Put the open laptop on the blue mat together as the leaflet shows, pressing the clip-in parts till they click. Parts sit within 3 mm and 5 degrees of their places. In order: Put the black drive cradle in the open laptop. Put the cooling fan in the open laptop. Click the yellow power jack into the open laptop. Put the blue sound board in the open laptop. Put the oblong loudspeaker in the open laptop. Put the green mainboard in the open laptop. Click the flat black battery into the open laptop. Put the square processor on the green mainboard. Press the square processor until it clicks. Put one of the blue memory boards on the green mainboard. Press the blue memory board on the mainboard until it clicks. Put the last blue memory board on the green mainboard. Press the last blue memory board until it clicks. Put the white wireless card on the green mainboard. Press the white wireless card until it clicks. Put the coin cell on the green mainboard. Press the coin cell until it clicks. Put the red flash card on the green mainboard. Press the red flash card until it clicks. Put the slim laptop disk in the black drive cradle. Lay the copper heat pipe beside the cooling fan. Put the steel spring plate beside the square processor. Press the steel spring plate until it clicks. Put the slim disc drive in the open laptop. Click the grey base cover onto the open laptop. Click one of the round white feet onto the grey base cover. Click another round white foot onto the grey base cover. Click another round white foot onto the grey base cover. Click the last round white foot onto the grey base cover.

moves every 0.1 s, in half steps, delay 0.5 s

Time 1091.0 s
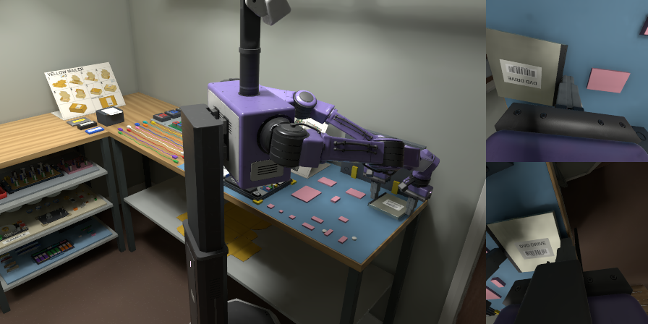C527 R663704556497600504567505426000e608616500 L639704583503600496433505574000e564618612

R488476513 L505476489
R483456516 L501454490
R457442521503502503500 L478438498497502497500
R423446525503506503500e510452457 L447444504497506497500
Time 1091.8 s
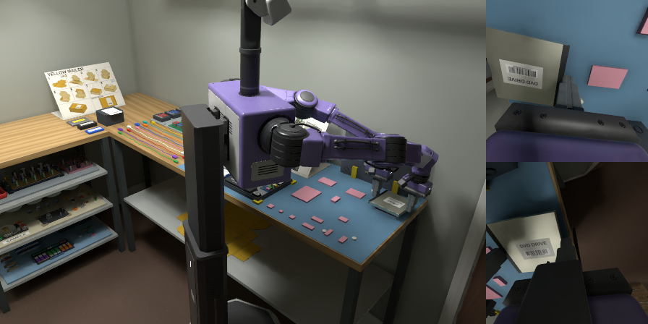C527 R663699556499600502566503425000e609613499 L639700583502600497433504574000e564616612

R377498533505512505500e498470493 L405492515494514498500
R377498533505514505500e498474501 L405494515496512499500
R377496533505512504500e497476503 L405494513496512499500
R381496532505510504500 L408496512494510498500
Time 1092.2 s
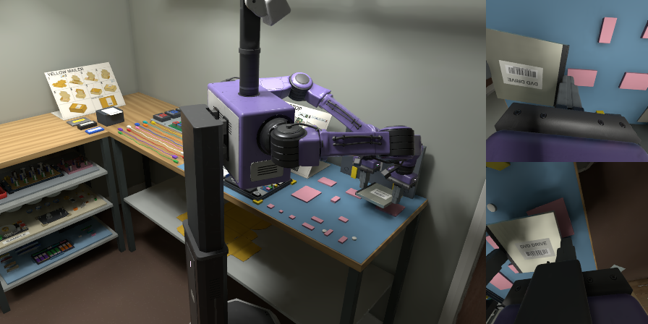C527 R647693559499600502561502421000e610604492 L625693587503600498438503578000e561604628

R398498530 L421496508
R420498528 L439494504
R449498521 L464496496
R471496517
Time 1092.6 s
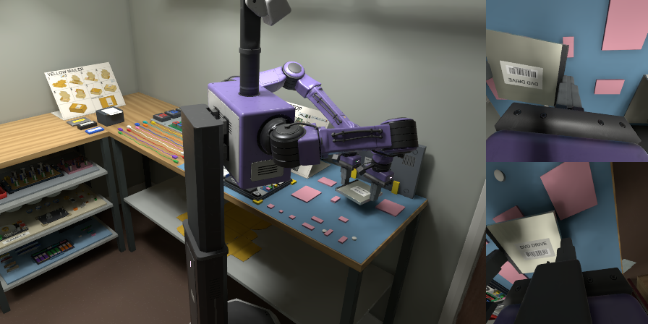C527 R627693562499600502554502416000e609598490 L607693592502600498445503583000e554596642

hold
hold
R490498514505500504500
L504494486
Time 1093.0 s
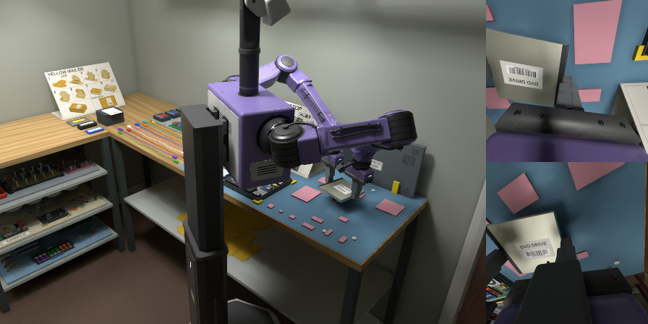C527 R611693565499600502552502414000e609593493 L592693596502600497448504585000e547590650

hold
hold
R491496512 B498500506
B495500518
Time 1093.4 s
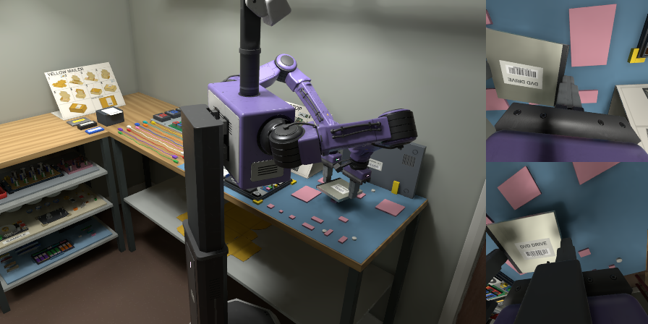C527 R611693565499600502552502414000e609593493 L592693596502600497448503585000e547590650

B491500534
R485494516 B488499549
L501494492 B484499561
R486496516 B482499570
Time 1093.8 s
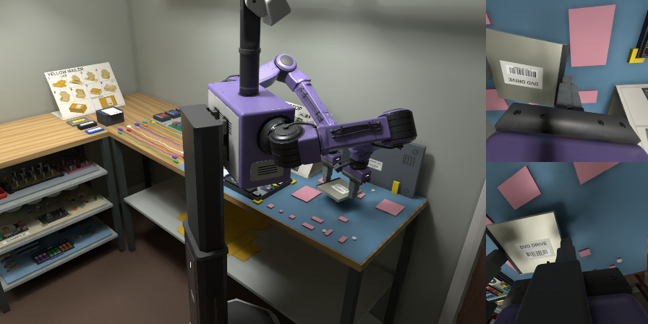C527 R610693566499600502552502415000e609593494 L592693596502600497447503585000e546590650

B480499575
B479498578
R488496509 B479499576
B481499571
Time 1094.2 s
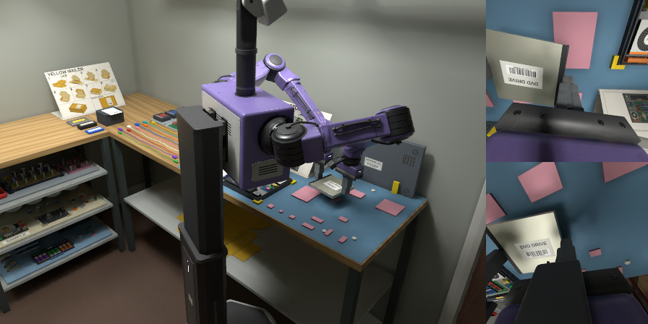C527 R602693578498600502562502422000e609593506 L580693606502600498437503578000e528590654

B484499563
B486499554
B489499539
L514496488 B493500523
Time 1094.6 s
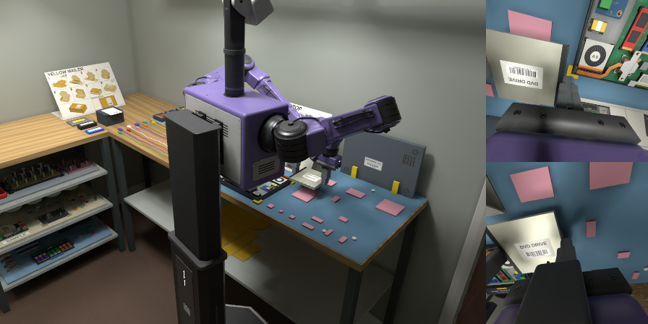C527 R586693594498600502576502435000e608593522 L559693617502600498423503564000e503590654

hold
R490498504 L517496489
hold
hold
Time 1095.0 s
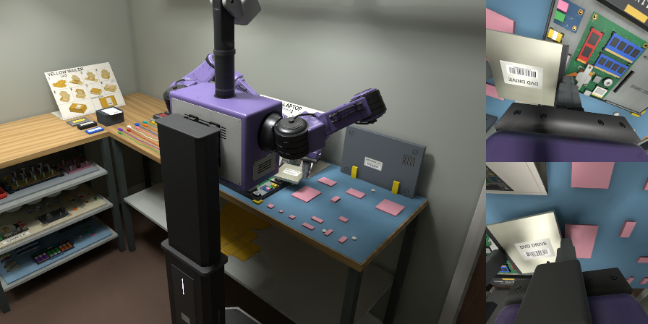C527 R568693606498600501587502450000e602593542 L537693623503600498413503549000e472590649

L510496490
hold
hold
hold
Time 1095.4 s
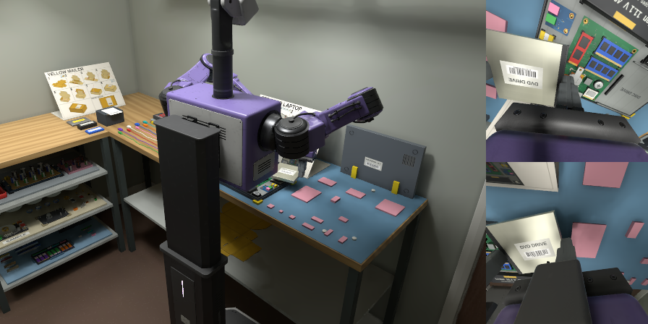C527 R567693606498600501587502451000e602593543 L536693623503600499412503548000e470590648

R467498518503502506500 L496496504497502494500
R445496533503504506500 L475496520497504494500
R419496547503508506500e462506552 L449496540497508494500e431502521
R404496557503510506500e453510561 L436496552497510494500e414504521
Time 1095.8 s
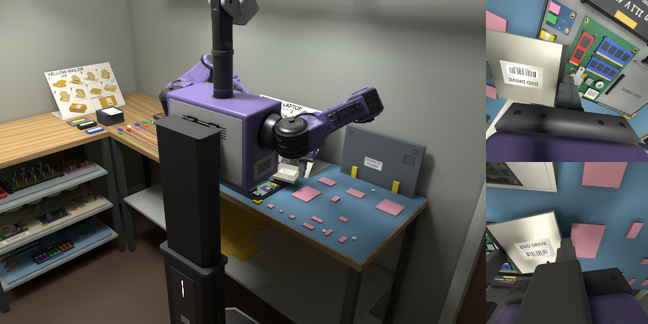C527 R567693606498600501587502451000e602593543 L536693623503600499412503548000e470590648

R395496562503512506500e445512564 L429496557496512496500e404508520
R394496564504514504500e438512565 L429496559496514496500e402506513
R394496561504514504500e435512562 L429496559496514496500e400510507
R394496561506516506500e431514558 L429496557496516496500e398514503
